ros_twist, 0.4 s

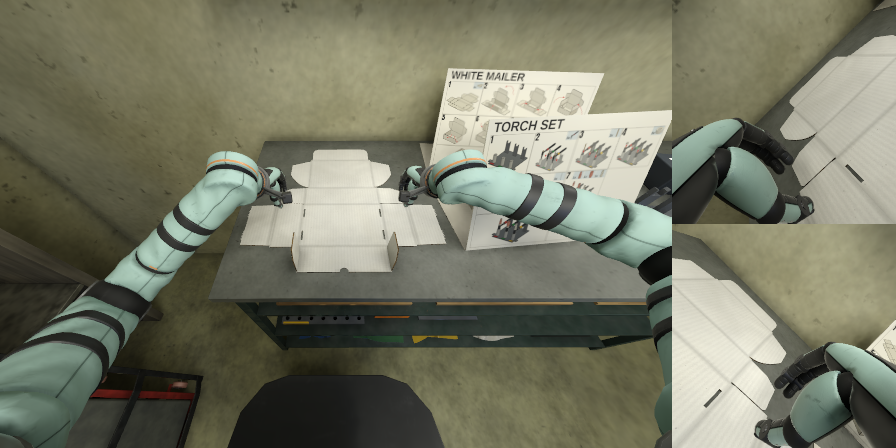R 555 -172 96, 16 8 -98, 99 2 17, 34, tips 12 16 105, 18 63 106, 4 62 105. L 554 137 93, 16 -9 -98, -99 2 -16, 34, tips 13 -16 105, 18 -62 105, 4 -63 105. Base. Head 0 43. Camera 150 0 487, 63 0 -78, 0 -100 0

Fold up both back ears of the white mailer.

right_twist: {linear: {x: 0.231, y: -0.085, z: -0.108}, angular: {x: -0.31, y: 0.00, z: -0.25}}
right_gripper: {position: 0.034}
right_thumb: {thumb_x: 0.000, thumb_y: 0.000, thumb_z: 0.000}
right_index: {index_x: 0.000, index_y: 0.000, index_z: 0.000}
right_middle: {middle_x: 0.000, middle_y: 0.000, middle_z: 0.000}
left_twist: {linear: {x: 0.232, y: 0.084, z: -0.107}, angular: {x: 0.02, y: 0.00, z: 0.21}}
left_gripper: {position: 0.035}
left_thumb: {thumb_x: 0.000, thumb_y: 0.000, thumb_z: 0.000}
left_index: {index_x: 0.000, index_y: 0.000, index_z: 0.000}
left_middle: {middle_x: 0.000, middle_y: 0.000, middle_z: 0.000}
cmd_vel: {linear: {x: 0.000, y: 0.000}, angular: {z: 0.000}}
head: {pan: 0.00, tilt: 0.00}
